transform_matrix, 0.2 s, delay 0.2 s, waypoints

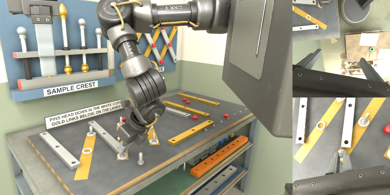R 424 -167 53, 44 -25 -86, -50 -87 0, 11. L 483 108 377, 0 0 -100, -54 84 0, 110. Camera 265 456 433, 13 -95 -30, -99 -14 1
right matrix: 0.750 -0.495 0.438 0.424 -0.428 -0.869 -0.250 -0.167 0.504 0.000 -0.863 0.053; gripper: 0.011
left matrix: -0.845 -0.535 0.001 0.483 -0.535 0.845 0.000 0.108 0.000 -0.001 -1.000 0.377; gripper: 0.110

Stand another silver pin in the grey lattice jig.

right matrix: 0.751 -0.495 0.437 0.425 -0.429 -0.869 -0.248 -0.168 0.503 -0.001 -0.864 0.053; gripper: 0.018
left matrix: -0.846 -0.533 0.001 0.482 -0.533 0.846 0.003 0.108 -0.003 0.002 -1.000 0.377
